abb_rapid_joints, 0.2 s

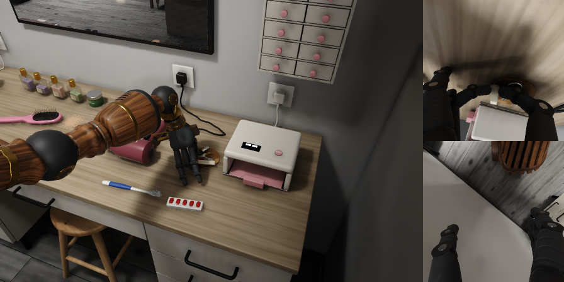R joints -13 0 126 0 -114 -90, 348 -237 786, 0 0 -100, 0 100 0, 126, tips 0 -75 145, 23 74 147, 0 74 147, -23 74 147. L joints 40 39 36 49 -79 -153, 615 590 793, 26 -24 -93, 50 86 -9, 11, tips 0 17 129, 23 -80 144, 0 -11 131, -23 -78 145. Torso joints 755. Camera 380 -65 1492, 30 69 -66, 91 -41 0
T_ROB_R: MoveAbsJ [-12.6,0.1,126.2,0.1,-113.5,-90.0], vmax, fine, tool0;
T_ROB_R: g_MoveTo 126.1;
T_ROB_R: Set_thumb [0.0,-75.3,145.1];
T_ROB_R: Set_index [23.0,73.6,146.7];
T_ROB_R: Set_middle [0.0,73.6,146.7];
T_ROB_R: Set_ring [-23.0,73.6,146.7];
T_ROB_L: MoveAbsJ [39.9,39.0,36.2,49.5,-78.9,-152.9], vmax, fine, tool0;
T_ROB_L: g_MoveTo 10.6;
T_ROB_L: Set_thumb [0.0,17.0,128.7];
T_ROB_L: Set_index [23.0,-80.3,144.3];
T_ROB_L: Set_middle [0.0,-11.2,130.6];
T_ROB_L: Set_ring [-23.0,-77.8,145.4];
Set_torso [755.3];

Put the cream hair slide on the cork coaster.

T_ROB_L: MoveAbsJ [39.8,39.0,36.2,49.5,-78.7,-153.0], vmax, fine, tool0;
T_ROB_L: g_MoveTo 0.0;
T_ROB_L: Set_thumb [0.0,14.1,127.7];
T_ROB_L: Set_index [23.0,-78.8,144.6];
T_ROB_L: Set_middle [0.0,-6.2,128.6];
T_ROB_L: Set_ring [-23.0,-77.6,145.4];
